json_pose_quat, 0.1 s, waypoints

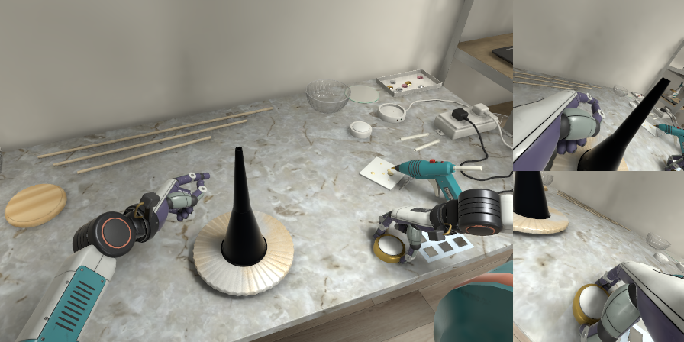R 493 -207 18, -5 26 -97, 99 17 0, 64, tips 15 7 122, 24 87 123, 6 85 123, -8 29 72, -16 30 63. L 600 180 195, -5 -88 -48, -100 6 0, 0, tips 33 -78 94, 29 -111 116, 5 -29 74, -8 -26 69, -19 -29 64. Camera 91 255 740, 70 -24 -67, -33 -94 -1
{"right": {"position": [0.493, -0.207, 0.018], "rotation": [0.101, -0.638, -0.759, -0.084], "gripper": 0.064, "thumb": [0.015, 0.007, 0.122], "index": [0.024, 0.087, 0.123], "middle": [0.006, 0.085, 0.123], "ring": [-0.008, 0.029, 0.072], "little": [-0.016, 0.030, 0.063]}, "left": {"position": [0.600, 0.180, 0.195], "rotation": [0.372, 0.590, -0.626, 0.349], "gripper": 0.000, "thumb": [0.033, -0.078, 0.094], "index": [0.029, -0.111, 0.116], "middle": [0.005, -0.029, 0.074], "ring": [-0.008, -0.026, 0.069], "little": [-0.019, -0.029, 0.064]}}

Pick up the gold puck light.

{"right": {"rotation": [0.100, -0.635, -0.762, -0.084], "gripper": 0.049, "thumb": [0.016, 0.030, 0.119], "index": [0.023, 0.076, 0.124], "middle": [0.006, 0.073, 0.121], "ring": [-0.008, 0.029, 0.069], "little": [-0.015, 0.030, 0.060]}, "left": {"rotation": [0.374, 0.589, -0.625, 0.351], "gripper": 0.001, "thumb": [0.034, -0.079, 0.094], "little": [-0.018, -0.029, 0.065]}}
